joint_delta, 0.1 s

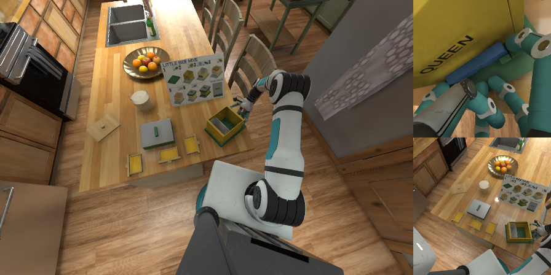R joints -7 66 72 23 74 27, 571 155 38, -50 32 -80, 67 -44 -60, 24, tips 0 28 100, 55 -19 146, 9 14 147, -9 12 146, -55 -18 147. Torso joints 855. Base. Camera 2 205 859, 40 12 -91, 29 -96 0

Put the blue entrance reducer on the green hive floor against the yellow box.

R505494488495518504502t500500500i500500500m501501500r499501500l500500500 B500500500
